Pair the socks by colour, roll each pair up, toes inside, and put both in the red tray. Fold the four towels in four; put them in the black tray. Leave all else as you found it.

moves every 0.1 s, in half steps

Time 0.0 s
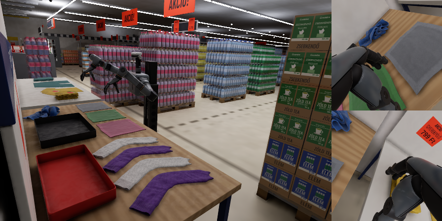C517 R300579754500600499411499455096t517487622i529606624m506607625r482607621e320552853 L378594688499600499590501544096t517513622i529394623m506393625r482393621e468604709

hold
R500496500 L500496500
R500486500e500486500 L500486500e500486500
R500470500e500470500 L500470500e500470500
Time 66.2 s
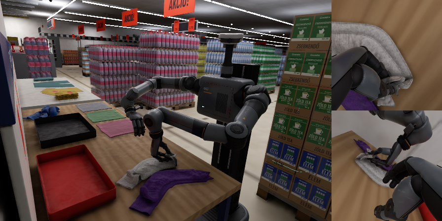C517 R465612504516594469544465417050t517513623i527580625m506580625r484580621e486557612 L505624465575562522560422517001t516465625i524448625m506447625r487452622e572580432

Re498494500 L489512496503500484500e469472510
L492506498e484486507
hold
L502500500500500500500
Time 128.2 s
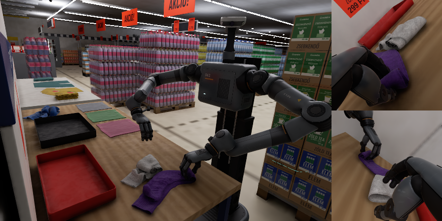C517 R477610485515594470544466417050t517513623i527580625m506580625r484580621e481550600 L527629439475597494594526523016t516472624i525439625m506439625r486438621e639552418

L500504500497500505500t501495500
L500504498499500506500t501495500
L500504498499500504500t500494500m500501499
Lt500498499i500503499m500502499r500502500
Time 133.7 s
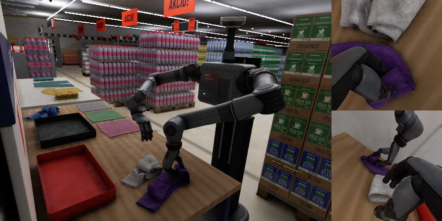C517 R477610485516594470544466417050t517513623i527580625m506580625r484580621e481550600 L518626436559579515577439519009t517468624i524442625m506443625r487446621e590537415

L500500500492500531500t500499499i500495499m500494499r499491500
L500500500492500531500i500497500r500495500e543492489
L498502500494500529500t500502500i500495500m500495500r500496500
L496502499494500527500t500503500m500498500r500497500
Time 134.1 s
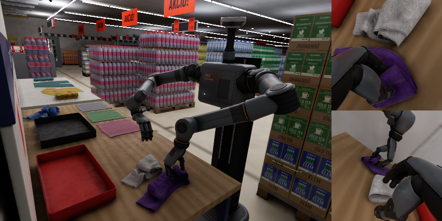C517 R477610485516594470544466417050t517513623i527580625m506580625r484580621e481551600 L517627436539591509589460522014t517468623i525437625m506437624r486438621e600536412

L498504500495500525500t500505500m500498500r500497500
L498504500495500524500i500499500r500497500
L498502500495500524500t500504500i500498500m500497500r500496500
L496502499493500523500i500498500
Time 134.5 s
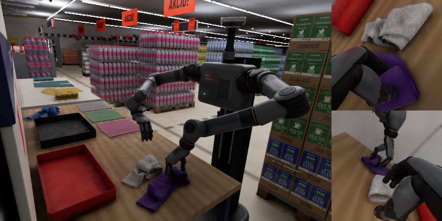C517 R477610485515594470544466417050t517513623i527580625m506580625r484580621e481551600 L516627436521598506595478523022t517473623i525434625m506434624r486434621e608539411

L496504499493500523500t500504500i500496500m500496500r500496500
L498504502496500522500t500502500r500498500
L498504500496500518500t500504500i500496500m500496500r500496500
L498504498497500516500i500498500m500498500r500498500
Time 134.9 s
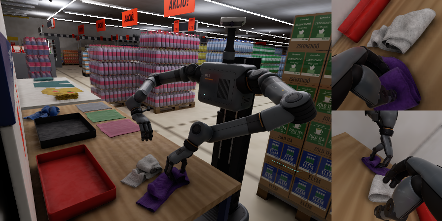C517 R477610485515594470544466417050t517513623i527580625m506580625r484580621e481551600 L514628435506600501597494524029t516476623i526430625m506430624r485430621e614543412

L498504500498500512500t500506500i500496500m500496500r500496500
L498502500498500508500i500498500m500498500r500498500
L500496500t501507500i500495500m500495500r500495500
L504490501t501505500i500498500m500498500r500498500
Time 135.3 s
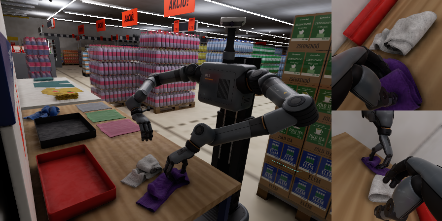C517 R477610485515594470544466417050t517513623i527580625m506580625r484580621e481551600 L514628435500600500597500524038t516482623i526427625m506427624r485426621e617545412

L506480501t501508500i501495500m500495500r500495500
L508472502t500503500i500497500m500497500r500498500
L510466502500500498500t500503500i501494500m500494500r499494500
L510466502
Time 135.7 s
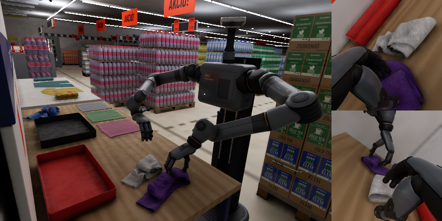C517 R477610485515594470544466417050t517513623i527580625m506580625r484580621e481551600 L516622436500600500597500524049t517487623i526422625m506422624r485422621e619541412

L506478501500500498500
L502492500i500499500r500499500
hold
hold
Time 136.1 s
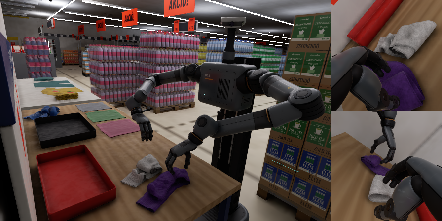C517 R477610485515594470544466417050t517513623i527580625m506580625r484580621e481551600 L516619436501600500597499524053t517488623i527419625m506419624r484419621e620539412

hold
L506500499499498506500t500502500i500497500m500497500r500497500
L512500500498498512500
L516500501497498514500t500505500i500495500m500495500r500495500e525506505
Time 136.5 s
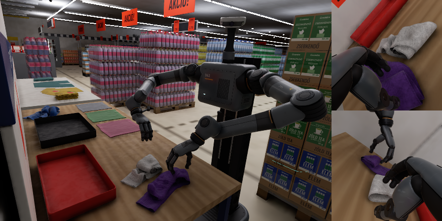C517 R477610485515594470544466417050t517513623i527580625m506580625r484580621e481551600 L518619436495600499597505525057t517489623i527417625m506416624r484416621e622540412

L516502499495498513500t500502500i500498500m500498500r500498500
L514502501498498512500t500506500i501495500m500495500r500495500
L512502500498498510500t500502500i500498500m500498500r500498500
L508500500498498508500t500507500i501494500m500494500r499494500
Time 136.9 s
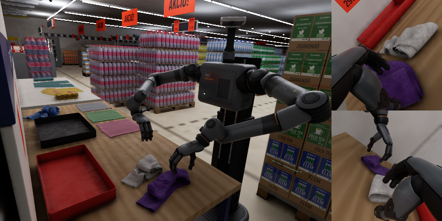C517 R477610485515594470544466417050t517513623i527580625m506580625r484580621e481550600 L520620436487599496596513526065t517494623i527412625m506412624r484412621e628542413

L508500502498498508500t500502500i500498500m500498500r500498500
Lt500507500i501493500m500493500r499493500
L504502499500500502500
L502504498500500502500
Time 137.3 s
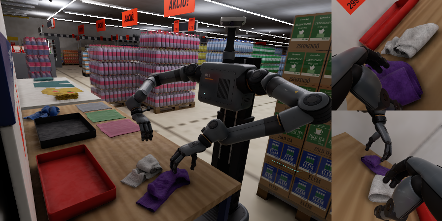C517 R477610485515594470544466417050t517513623i527580625m506580625r484580621e481550600 L521620436484599496595517527078t517501623i528406625m506406624r483406621e631543414

L500506500
L500512500
L500518500
L500522502
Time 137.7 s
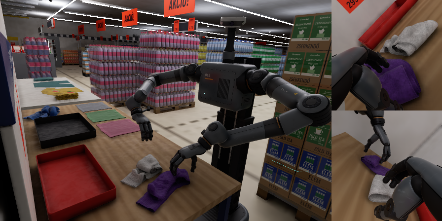C517 R477610485515594470544466417050t517513623i527580625m506580625r484580621e481550600 L521623436483599496595517527080t517502623i528405625m506405624r483405621e631545414

L500524500
L500528500
L500528500
L502516502
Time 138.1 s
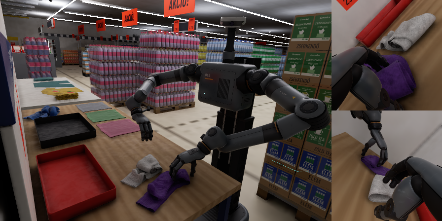C517 R477610485515594470544466417050t517513623i527580625m506580625r484580621e481550600 L521629436483599496595517527080t517502623i528405625m506405624r483405621e630549415

L502504500
hold
L500500500
Lt500498500i500502500m500503500r500502500
Lt500496500i500501500m500501500r500505500
Lt500492501i500503500m500502500r500506500
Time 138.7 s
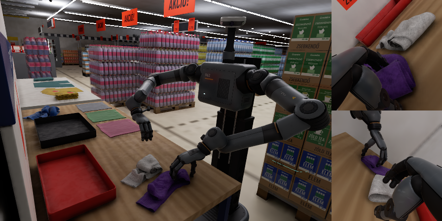C517 R477610485515594470544466417050t517513623i527580625m506580625r484580621e481550600 L521629436483599496595517527076t517499623i528406625m506406624r483408621e630550415

L502500500t500497500i500503500m500504500r500503500
L502500500500500502500t500497500i500501500m500502500r500503500
Lt500494500i500503500m500503500r500503500
L502500500t500497500i500504500m500504500r500504500
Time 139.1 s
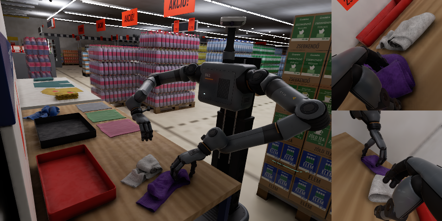C517 R477610485515594470544466417050t517513623i527580625m506580625r484580621e481550600 L521629436483598496595518527068t517493624i528409625m506409624r484412621e630550416

L502500500500500502500t500497500m500505500r500504500
Lt500497500i500504500m500505500r500505500
Li500504500m500505500
L500500500500500502500t500496500i500504500m500505500r500505500
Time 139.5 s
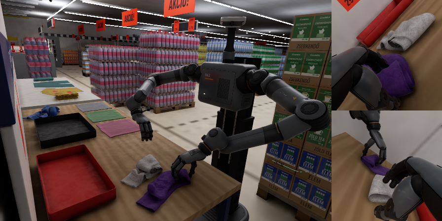C517 R477610485515594470544466417050t517513623i527580625m506580625r484580621e481550600 L522629436482598495594519527059t517490624i527414625m506415624r484417621e631550416

L502500500t500497500i500504500m500505500
Lt500497500i500504500m500505500r500505500
Lt500497500i500505500m500505500
L500500500498500502500t500497500i500505500m500505500r500505500
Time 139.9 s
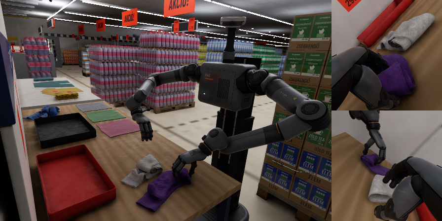C517 R477610485515594470544466417050t517513623i527580625m506580625r484580621e481550600 L522629436481598495594520527050t517487624i527419625m506421625r485422621e632550416

L502500500t500496500i500505500m500505500
L502500500500500502500t500496500i500505500m500505500r500505500
L502500500t500496500i499505500m500505500r500504500
L502502500500500502500t500496500i499506500m500505500r500505500
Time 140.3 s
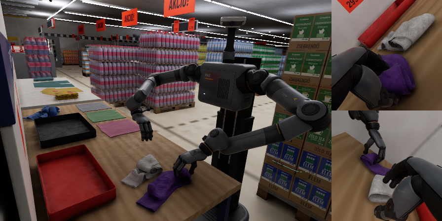C517 R477610485515594470544466417050t517513623i527580625m506580625r484580621e481550600 L522629436479598494594521526040t517483624i526425625m506427625r485427621e632551416

Lt500496500i499506500m500505500r500504500
L502500502500500502500t500495500i499506500m500505500r500505500
Lt500495500i500505500m500504500
L502500500500500502500t500495500i499506500m500505500r500505500
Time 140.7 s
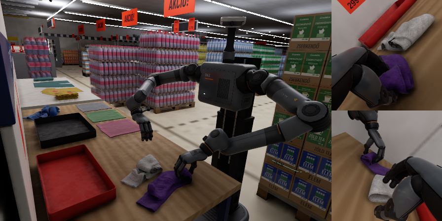C517 R477610485515594470544466417050t517513623i527580625m506580625r484580621e481550600 L522629436478597494594523526030t517478624i525432625m506432625r486432621e633552417

L502500500499500504500t500495500
Lt500494500i499506500m500505500r500506500
L500500500500500502500t500494500m500505500
L500500500t500494500i499506500m500505500r500505500
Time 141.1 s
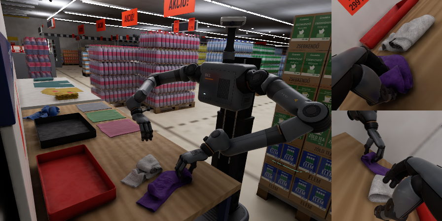C517 R477610485515594470544466417050t517513623i527580625m506580625r484580621e481550600 L522629436476597493593525526019t517473624i525438625m506437625r486438621e634552417

L502502500500500502500t500494499m500505499
Lt500493499i500503499
Li500504498r501507500
Lt500491498i499506498m500503499
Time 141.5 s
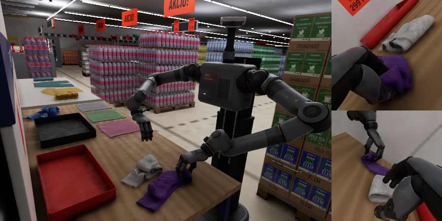C517 R477610485515594470544466417050t517513623i527580625m506580625r484580621e481550600 L523629436475597493593525526013t517469624i525441625m506439625r486442622e635553417

Lt501489497i499508498m500504499
hold
Lt501490497r500502499
Lt501490497m500504499r500502499
L500498500
L498492498502500490500t501491498
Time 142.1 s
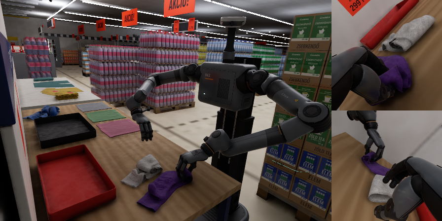C517 R477610485515594470544466417050t517513623i527580625m506580625r484580621e481550600 L523629436476597493593524526009t517467623i524442625m506441625r487446621e634553417

L496486497506498481500t501492498m500503499r500502500e469462481
L496484499507498477500i500506498
L496484499507498475500t501493498i500505499
L496484499507498475500t500494499i500504499m500502499
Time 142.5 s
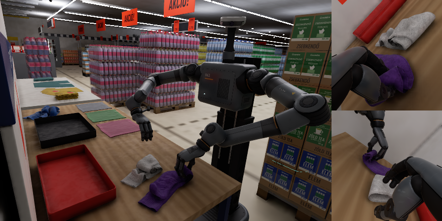C517 R477610485515594470544466417050t517513623i527580625m506580625r484580621e481550600 L522625436494600498596506528010t517468624i524442625m506441625r487447622e628545414

L496484499507498475500t500495499r500502499
L496488499508498473500t500495499i500503499
L494490499508498473500t500495499
L494490499508498473500t500496499
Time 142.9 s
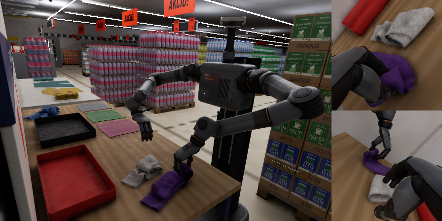C517 R477610485515594470544466417050t517513623i527580625m506580625r484580621e481550600 L522623436513599504595486529011t517469624i524443625m506441624r487448621e619538412

L494490499508496473500m500501500
L495492497510496473500
L493492496510496471500i500502500e449480500
L491492496510494471500e449482502
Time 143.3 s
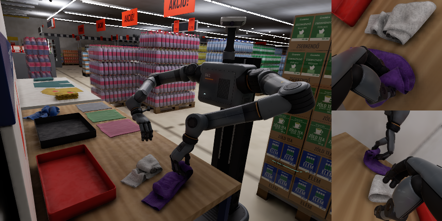C517 R477610485515594470544466417050t517513623i527580625m506580625r484580621e481550600 L522621435534593512588464530011t516470624i524443625m506441625r487448621e609534411

L491494496510494471500e450490504
L491498496510494471500r500501500e445496507
L491500496510494469500
L489500496512494470500
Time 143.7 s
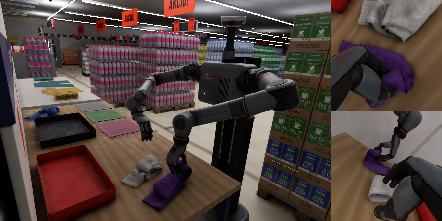C517 R477610485515594470544466417050t517513623i527580625m506580625r484580621e481550600 L520621435553582521576443530011t516470624i524443625m506441625r487448621e598532412

L489504494513494468500
L487504493513494466500
L489506494513494466500
L489506494512494474500r500501500
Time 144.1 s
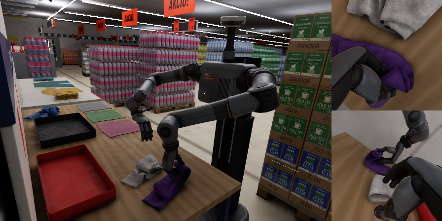C517 R477610485515594470544466417050t517513623i527580625m506580625r484580621e481550600 L518621434570564532558423526011t516470624i524443625m506441625r487448621e584536417

L489504494508494483500
L489504494504494491500
L489504494500494498500
L487506493498494500500
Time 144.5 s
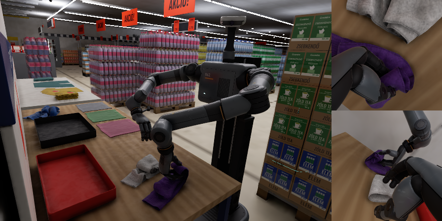C517 R477610485515594470544466417050t517513623i527580625m506580625r484580621e481550600 L516622433572559537553419527011t516470624i524443625m506441625r487448621e578539420

L486508491
L485508493500496500500
L485508493500496502500
L483510492500496502500
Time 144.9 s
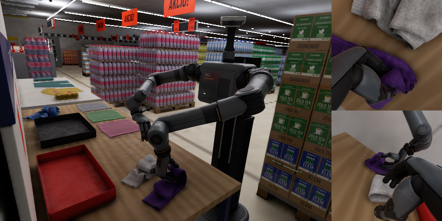C517 R477610485515594470544466417050t517513623i527580625m506580625r484580621e481550600 L512624431571559539552419528011t516470624i524443625m506441625r487448621e576541422

L484510490500496500500
L489506494
hold
hold
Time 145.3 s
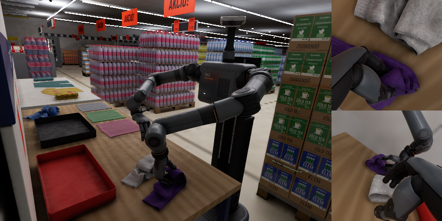C517 R477610485515594470544466417050t517513623i527580625m506580625r484580621e481550600 L510625430570559540551419529011t516470624i524443625m506441625r487448621e573543424

hold
hold
L498500500494498509500r500500499
L498498498490500518500t501496499i500500499m500500499r500496500
